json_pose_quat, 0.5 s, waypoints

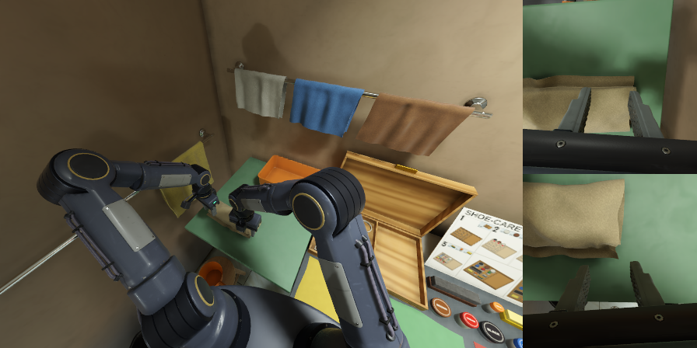R 360 166 70, 0 0 -100, -13 -99 0, 45. L 417 358 62, 0 0 -100, 39 92 0, 42. Base. Head 15 45. Camera 52 24 735, 68 18 -71, 26 -97 0
{"right": {"position": [0.360, 0.166, 0.070], "rotation": [0.001, 0.998, -0.065, 0.002], "gripper": 0.045}, "left": {"position": [0.417, 0.358, 0.062], "rotation": [0.001, -0.196, -0.981, -0.002], "gripper": 0.042}, "base": [0.000, 0.000, 0.000], "head": [0.260, 0.787]}

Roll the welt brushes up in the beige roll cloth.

{"right": {"position": [0.363, 0.188, 0.030], "rotation": [-0.002, 0.991, -0.132, 0.003]}, "left": {"position": [0.411, 0.363, 0.032], "rotation": [0.002, -0.132, -0.991, 0.001], "gripper": 0.046}, "head": [0.263, 0.786]}
